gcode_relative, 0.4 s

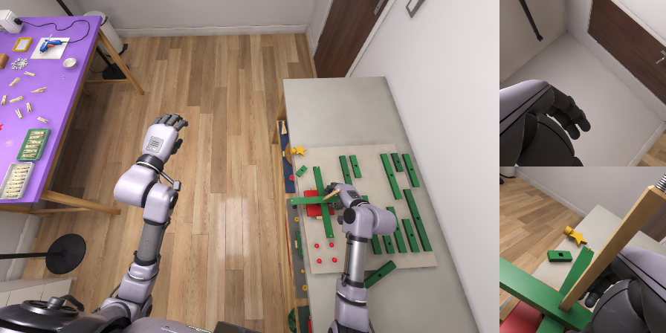R 447 -257 106, -3 14 -99, 96 29 1, 36, tips 15 21 124, 23 72 125, 5 72 125, -11 41 62, -27 37 58. L 478 295 345, 69 8 -72, -73 12 -67, 42, tips 15 -18 124, 23 -76 125, 5 -75 125, -13 -76 122, -34 -76 109. Base. Head 13 69. Camera 214 13 882, 35 8 -93, 23 -97 0

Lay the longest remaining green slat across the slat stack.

T1 G91 G1 X6.1 Y-38.9 Z27.0 A0.0 B0.0 C-4.8 S35.7
T1 M100 (index) 0.0 1.2 1.0
T1 M100 (ring) 0.0 0.1 1.4
